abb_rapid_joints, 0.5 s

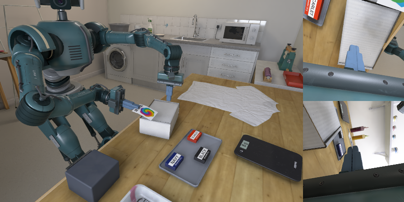R joints 61 40 -103 127 -29 -94 9, 472 -131 142, 99 -5 -13, 13 2 99, 0. L joints 95 -1 -101 47 102 -85 -42, 579 -1 151, 0 -1 -100, -100 -2 0, 0. Torso joints 344. Base. Camera 755 -752 506, -30 85 -44, 94 34 3
T_ROB_R: MoveAbsJ [60.5,40.1,-102.7,127.0,-29.5,-94.5,9.4], vmax, fine, tool0;
T_ROB_R: g_MoveTo 0.0;
T_ROB_L: MoveAbsJ [94.8,-0.9,-101.2,46.5,101.7,-84.7,-42.5], vmax, fine, tool0;
T_ROB_L: g_MoveTo 0.0;
Set_torso [343.6];
Set_base [0.0,0.0,0.0];

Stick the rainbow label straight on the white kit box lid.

T_ROB_R: MoveAbsJ [61.3,20.4,-99.6,110.6,-22.1,-92.9,7.6], vmax, fine, tool0;
T_ROB_R: g_MoveTo 0.3;
Set_base [0.1,0.0,0.0];
